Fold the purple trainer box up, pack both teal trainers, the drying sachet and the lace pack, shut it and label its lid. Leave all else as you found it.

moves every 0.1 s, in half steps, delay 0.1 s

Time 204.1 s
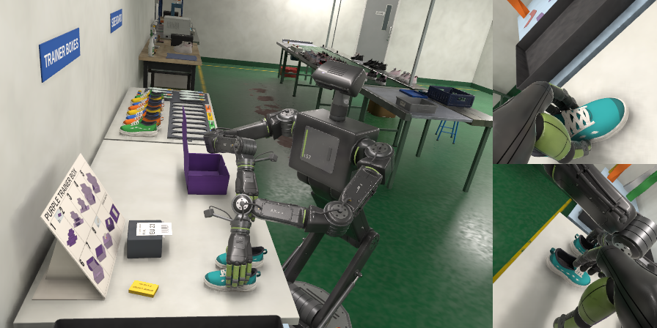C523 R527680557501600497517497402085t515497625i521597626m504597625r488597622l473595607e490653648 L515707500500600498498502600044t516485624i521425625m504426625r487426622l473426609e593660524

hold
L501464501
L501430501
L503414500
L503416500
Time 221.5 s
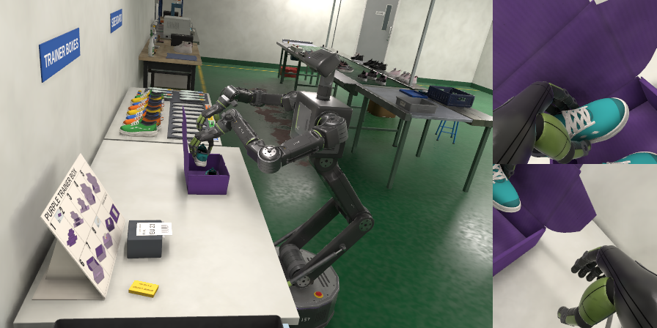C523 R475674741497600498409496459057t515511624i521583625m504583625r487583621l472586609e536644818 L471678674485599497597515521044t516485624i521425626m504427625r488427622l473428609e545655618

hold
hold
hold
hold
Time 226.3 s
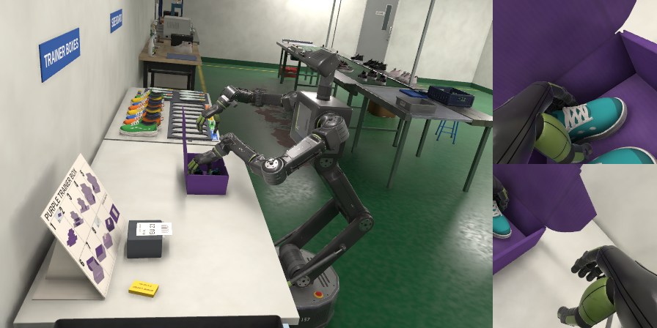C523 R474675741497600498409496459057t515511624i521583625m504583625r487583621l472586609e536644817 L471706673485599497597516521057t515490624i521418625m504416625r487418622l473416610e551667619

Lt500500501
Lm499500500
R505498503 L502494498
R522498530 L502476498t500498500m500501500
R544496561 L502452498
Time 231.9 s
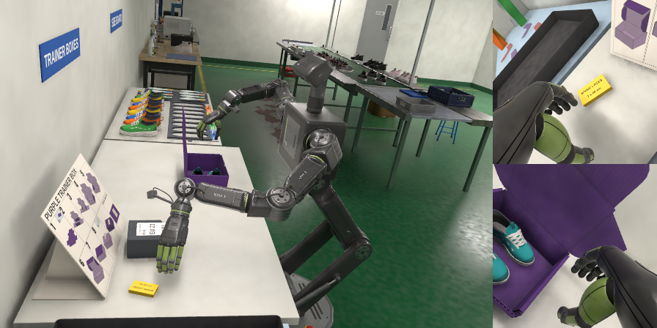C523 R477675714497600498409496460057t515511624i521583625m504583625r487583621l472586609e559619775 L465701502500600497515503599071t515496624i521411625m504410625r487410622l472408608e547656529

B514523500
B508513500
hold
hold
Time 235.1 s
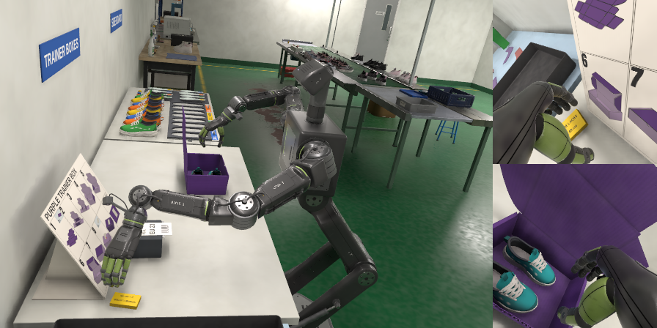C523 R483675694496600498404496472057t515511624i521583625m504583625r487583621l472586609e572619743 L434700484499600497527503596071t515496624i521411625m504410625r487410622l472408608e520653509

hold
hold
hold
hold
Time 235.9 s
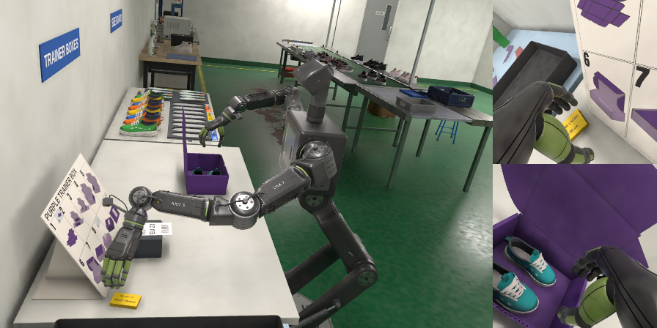C523 R483675694496600498404496472057t515511624i521583625m504583625r487583621l472586609e572619743 L435700483499600498527502596071t515496624i521411625m504410625r487410622l472408608e520653508

L523534466500488500500
L514540481500494500500
L505538494
L502524500
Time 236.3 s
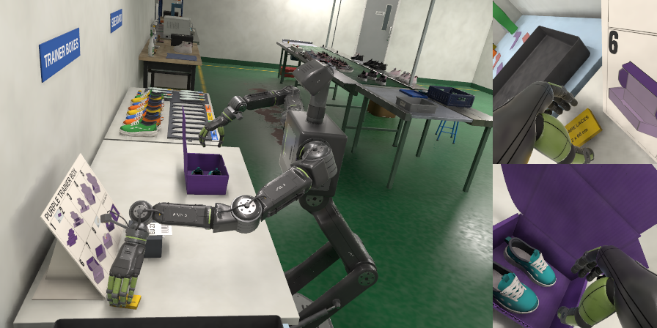C523 R483675694496600499404496472057t515511624i521583625m504583625r487583621l472586609e572619743 L440708474500600498515502599071t515496624i521411625m504410625r487410622l472408608e522656508

hold
hold
hold
hold
hold
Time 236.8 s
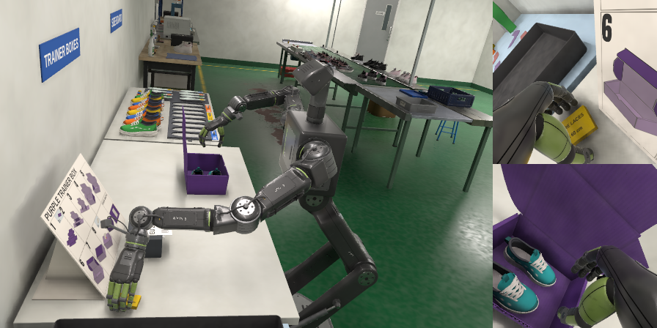C523 R483675694496600498404496472057t515511624i521583625m504583625r487583621l472586609e572619743 L440712474500600498515502599071t515496624i521411625m504410625r487410622l472408608e521657509

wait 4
L502498498
hold
hold
L502500500
hold
Lt500489500i500512500m500512500r500512500l500512501
Lt500488500
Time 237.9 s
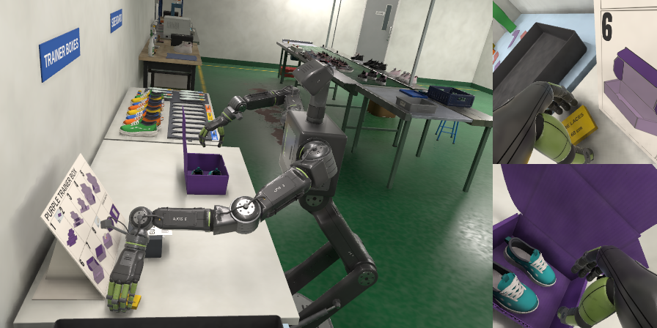C523 R483675694496600498404496472057t515511624i521583625m504583625r487583621l472586609e572619743 L440712474500600498515502599070t515496625i521411625m504411625r487411622l472409609e521657509

Lt500489500i500511500m500512500r500512500l500511500
Lt500490500i500512500m500512500r500512500l500510499
Lt500491500i500512500m500512500r500512500l500511500
Lt500501500i500501500m500501500r500505500l500504500
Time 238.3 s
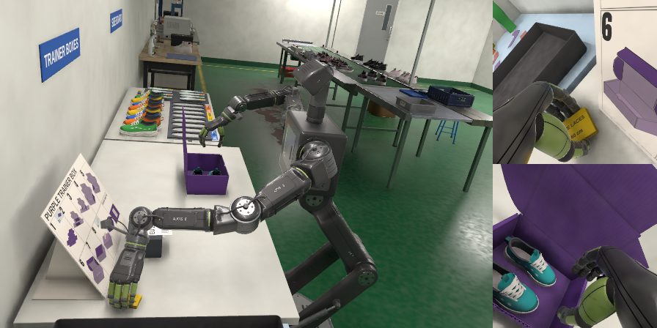C523 R483675694496600498404496472057t515511624i521583625m504583625r487583621l472586609e572619743 L440712474500600498515502599041t515484625i521427626m504427626r487428622l472427609e521657509

Lt501494499i499501499
Lt501486498i499503499m500499499l500499500
Lt501484497i500506499m500502499
hold
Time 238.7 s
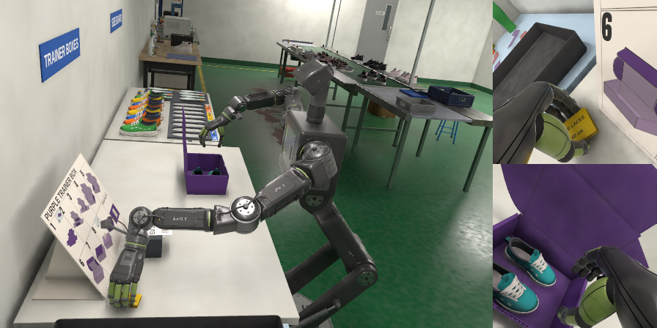C523 R483675694496600498404496472057t515511624i521583625m504583625r487583621l472586609e572619743 L440712474500600498515502599041t516483625i521427626m504427626r487430622l472429609e521657509

Lt500484497i500511498m500506499r501502499l500503500
L502500498r501503499
Lt499485497
Lr500502500l500501500
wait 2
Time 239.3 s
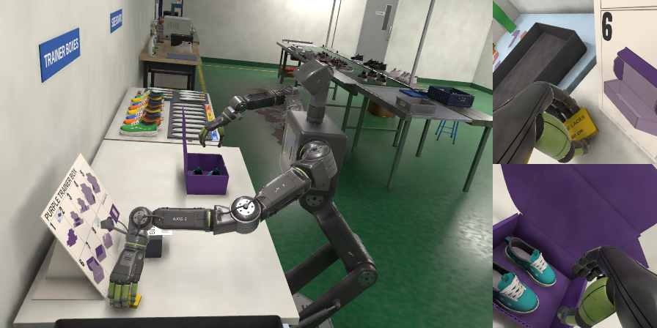C523 R483675694496600498404496472057t515511624i521583625m504583625r487583621l472586609e572619743 L440712474500600498515502599040t516482624i521427626m504428625r487430622l472432609e521657509

hold
hold
L502500500
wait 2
L502484500
L504466500
L510444505
L515430513
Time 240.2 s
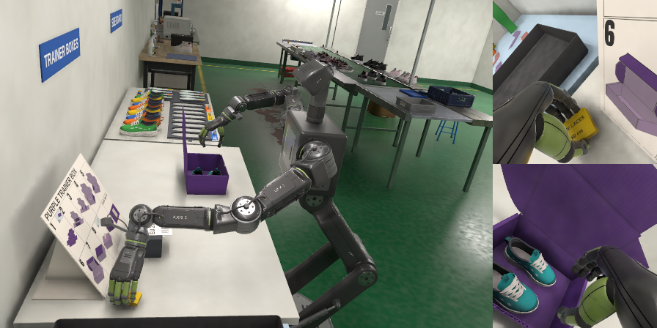C523 R483675694496600498404496472057t515511624i521583625m504583625r487583621l472586609e572619743 L440709474500600498515502599040t515482624i521427626m504428626r487429622l472432609e522656508

L520424526500502500500
L524430542498508500500
L530450567496516498500
L532472587496524498500e526506478
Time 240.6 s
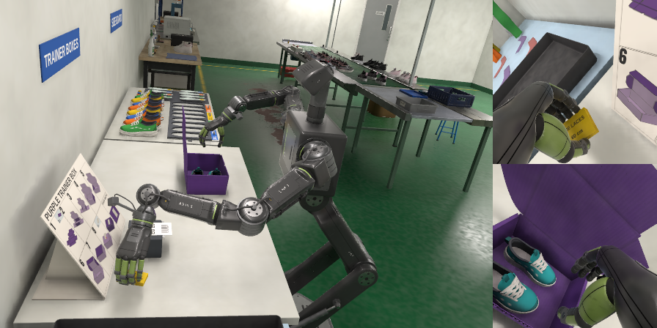C523 R483675694496600498404496472057t515511624i521583625m504583625r487583621l472586609e572619743 L443696479499600497517503599040t515482624i521427626m504428626r487429622l472432609e526654502

L533482599496526498500
L535486599494526497500
L535488599494528497500
L535488601496528496500
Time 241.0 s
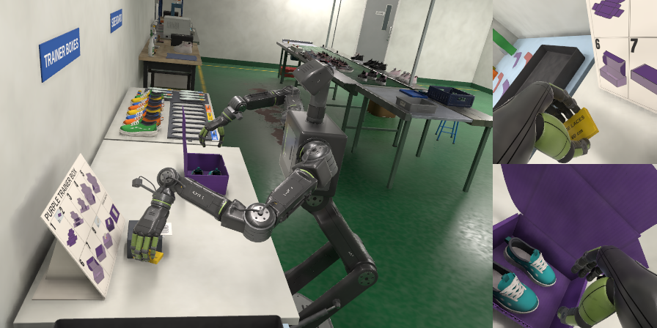C523 R483675694496600498404496472057t515511624i521583625m504583625r487583621l472586609e572619743 L451689500499600492535507593040t515482624i521427626m504428626r487429622l472432609e531656498

L533488601496528496500
L533488601494528497500e489506513
L533488599494528497500e484504517
L533486601496528498500e477490516
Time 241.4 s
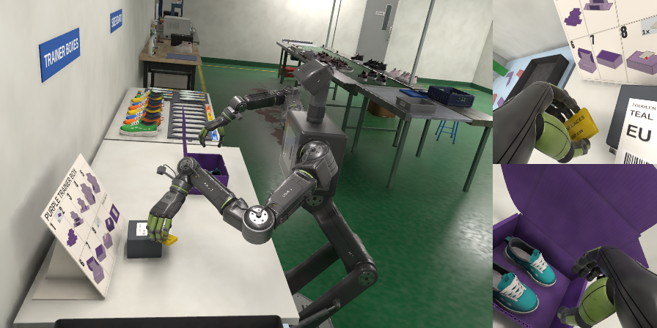C523 R483675694496600498404496472057t515511624i521583625m504583625r487583621l472586609e571619743 L457687519499599489552510585040t515482624i521427626m504428626r487429622l472432609e531659500

L535486601496528498500e467462511
L535486599496528498500e459438510
L535486599496528498500e454434520
L536488597496528496500t499484497i500509498e451436534
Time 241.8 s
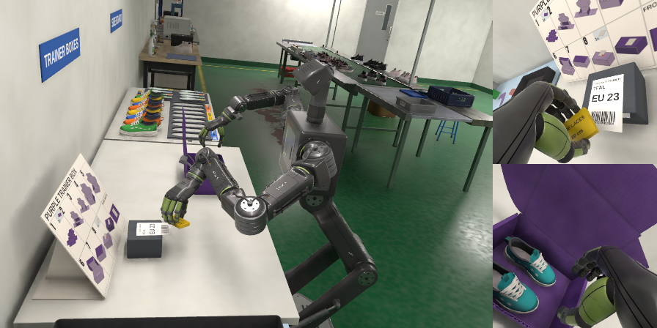C523 R483675694496600498404496472057t515511624i521583625m504583625r487583621l472586609e571619743 L464684541497599484568513572040t515482624i521427626m504428626r487429622l472432609e524652503

L536486597494526495500e448438546
L534486597494526497500e449444554
L534486597496528498500e452450566
L536486597496528498500e455452572
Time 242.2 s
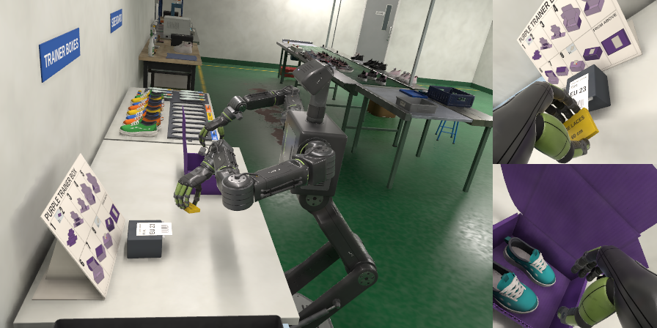C523 R483675694496600498404496472057t515511624i521583625m504583625r487583621l472586609e571619743 L472681565495598480583515553040t514483624i521428626m504428626r487429622l472432609e513639513

L536486597496528498500e459446577
L534484597496528498500e465434583
Re500496500 L534484595494526497500e472424594
L532488589494524497500e482426595
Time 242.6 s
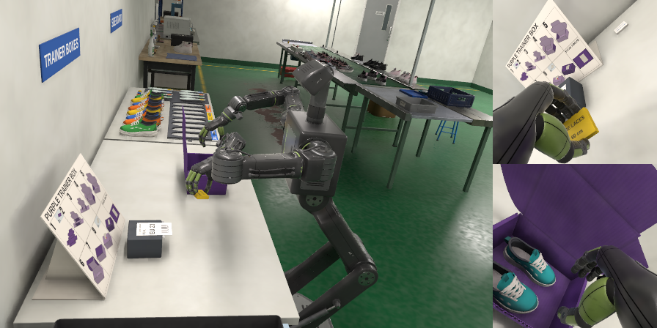C523 R483675694496600499404496472057t515511624i521583625m504583625r487583621l472586609e571619743 L480679587492597478593516534040t514483624i521428626m504428626r487429622l472432609e504627529

L523494554496516498500e493458558
Le499484516
L502498496
hold
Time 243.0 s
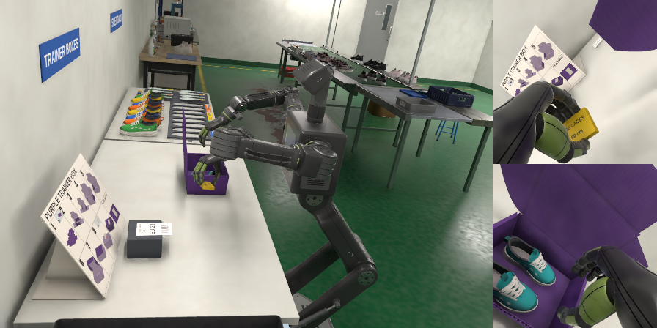C523 R483675694496600498404496472057t515511624i521583625m504583625r487583621l472586609e571619743 L484677600490596475596516522040t514483624i521428626m504428626r487429622l472432609e502616542

L500498498502500500500
hold
L502498500 B499498500
B498493500
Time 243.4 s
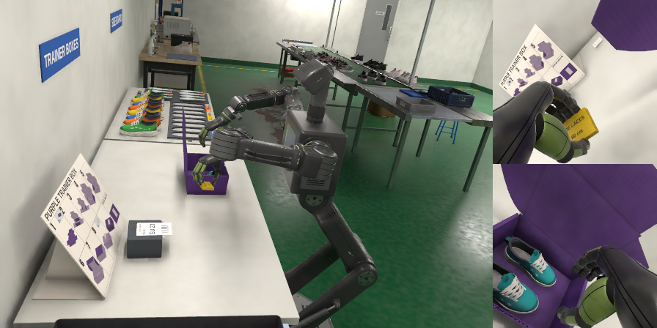C523 R483675694496600498404496472057t515511624i521583625m504583625r487583621l472586609e571619743 L484677599490597476596516522040t514483624i521428626m504428626r487429622l472432609e502617542

Lt501484498r500503499 B496485499
B493477499
B490469499
B488462498
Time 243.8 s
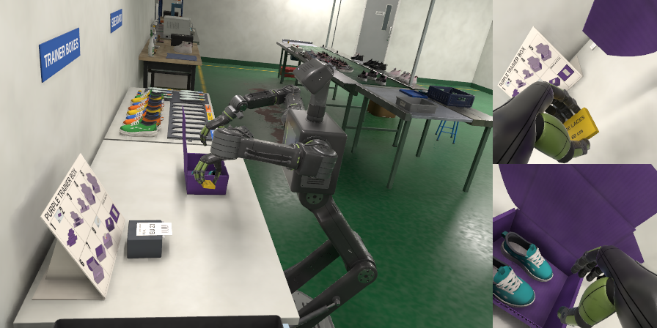C523 R484675699496600499404496472057t515511624i521583625m504583625r487583621l472586609e573619749 L485677604490597477596516522040t515483625i521428625m504428626r487430622l472432609e503617548

B486457498
B485452498
B484448498
B482444498
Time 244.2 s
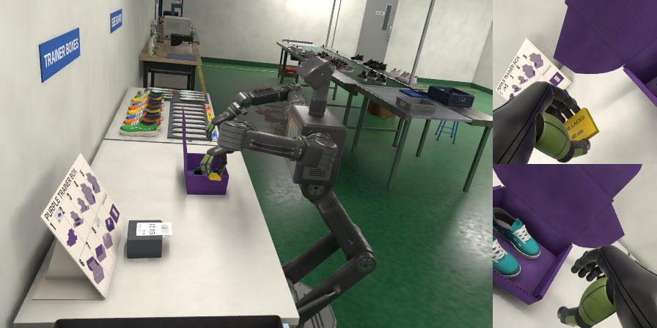C523 R489675719496600498404496472057t515511624i521583625m504583625r487583621l472586609e578619768 L490677625490597477596516522040t515483625i521428625m504428626r487430622l472432609e507617567

L502498500 B482443498
B482442497
B482442497
B482443498
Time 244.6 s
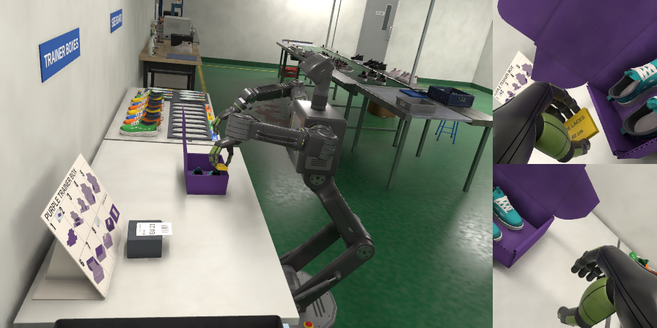C523 R495675746496600498404496473057t515511624i521583625m504583625r487583621l472586609e585619793 L495677651489597476596516521040t515483625i521428625m504428626r487430622l472432609e512617593

B482446498
B484449497
B486454498
B487460498
